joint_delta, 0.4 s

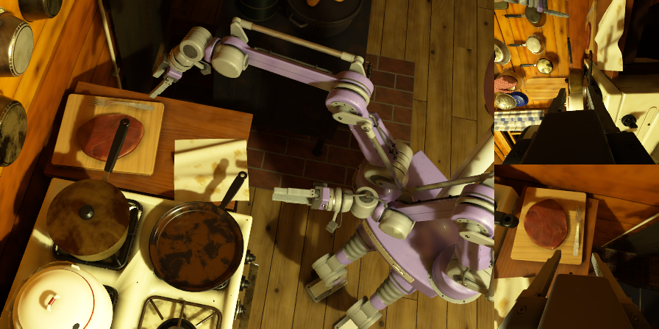R joints 58 26 91 19 57 -23, 381 -738 1039, 40 -33 -86, -63 -77 0, 61. L joints -64 16 155 -101 24 9, 275 -271 1002, 77 -64 -3, -7 -4 -100, 42. Torso joints 276. Camera 779 150 2452, -30 -33 -89, -82 57 6

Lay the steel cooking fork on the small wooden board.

done
